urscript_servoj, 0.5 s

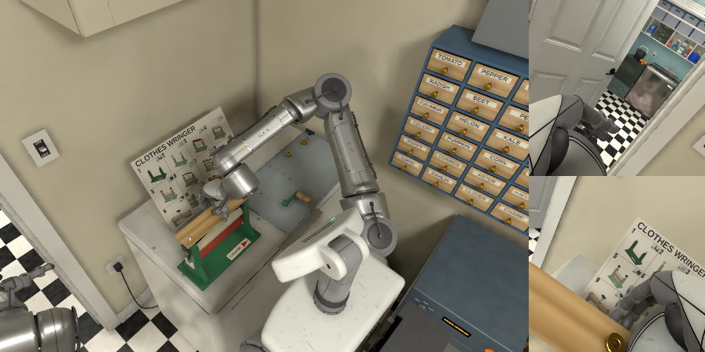R joints 119 55 -94 120 -100 70 -88, 507 -53 229, 0 0 -100, 100 5 0, 57, tips 13 14 134, 26 88 136, 8 88 135, -11 47 60. L joints 31 52 22 129 51 -93 98, 605 422 376, 62 -65 -44, -69 -72 7, 104, tips 9 10 133, 25 -112 135, 6 -113 135, -11 -113 131. Torso joints 679. Base. Camera -74 335 1124, 47 -49 -73, -71 -70 1
servoj([2.0721, 0.9581, -1.6470, 2.1015, -1.7511, 1.2194, -1.5409]) # right
rq_move(115) # right
set_thumb([0.013, 0.014, 0.134]) # right
set_index([0.026, 0.088, 0.136]) # right
set_middle([0.008, 0.088, 0.135]) # right
set_ring([-0.011, 0.047, 0.060]) # right
servoj([0.5353, 0.9005, 0.3832, 2.2512, 0.8975, -1.6315, 1.7169]) # left
rq_move(0) # left
set_thumb([0.009, 0.010, 0.133]) # left
set_index([0.025, -0.112, 0.135]) # left
set_middle([0.006, -0.113, 0.135]) # left
set_ring([-0.011, -0.113, 0.131]) # left
set_torso([0.679])
set_base([0.000, 0.000, 0.0000])

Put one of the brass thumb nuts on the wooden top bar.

rq_move(96) # right
set_thumb([0.011, 0.010, 0.134]) # right
set_index([0.026, 0.091, 0.136]) # right
set_middle([0.007, 0.092, 0.135]) # right
set_ring([-0.011, 0.043, 0.070]) # right
set_base([0.000, 0.000, -0.0002])
